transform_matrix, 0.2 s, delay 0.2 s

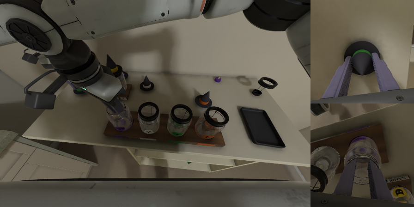R 344 127 1009, 12 -8 -99, 49 87 -1, 25. L 543 389 940, -1 0 -100, -2 100 0, 42. Base. Head 0 52. Camera 145 0 1307, 61 0 -79, 0 -100 0
right matrix: -0.862 0.492 0.124 0.344 0.486 0.870 -0.076 0.127 -0.146 -0.005 -0.989 1.009; gripper: 0.025
left matrix: -1.000 -0.018 -0.006 0.543 -0.018 1.000 0.001 0.389 0.006 0.001 -1.000 0.940; gripper: 0.042
base: 0.000 0.000 0.000
head: 0.000 0.909

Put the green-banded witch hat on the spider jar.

right matrix: -0.865 0.485 0.126 0.347 0.480 0.874 -0.071 0.118 -0.144 -0.001 -0.990 1.058
left matrix: -0.999 -0.043 -0.003 0.533 -0.043 0.999 0.000 0.368 0.003 0.001 -1.000 1.005; gripper: 0.040
head: -0.002 0.907
